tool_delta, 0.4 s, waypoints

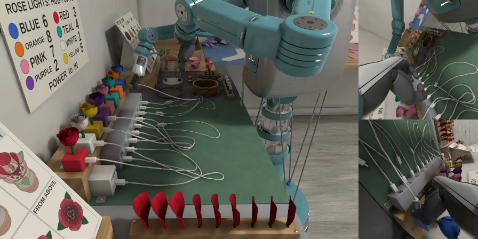R -212 410 1075, -46 87 19, 1 21 -98, 2, tips 18 34 107, 18 57 109, 6 45 63. L 0 256 791, -25 97 1, -2 0 -100, 9, tips 18 -30 106, 18 -64 108, 7 -44 74. Base. Camera 512, -1 48 88, 100 3 0

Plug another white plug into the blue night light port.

R485501508500500500498t503521487i505480486m500500500 L500500500500500500501t500500500i500500500m500500500
